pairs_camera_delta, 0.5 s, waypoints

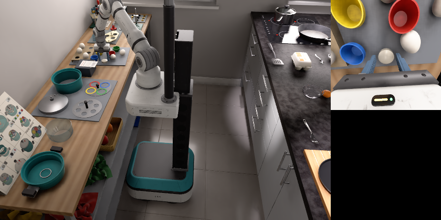R -466 -387 2084, 2 76 65, 100 1 -3, 54. Base. Camera 1106, -1 -75 -66

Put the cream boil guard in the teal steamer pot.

position x=+0 y=+4 z=+3 rotation rx=+0.1 ry=+0.0 rz=+0.0 grip=-40 | base forward=+0 left=+0 turn_left=+0.0
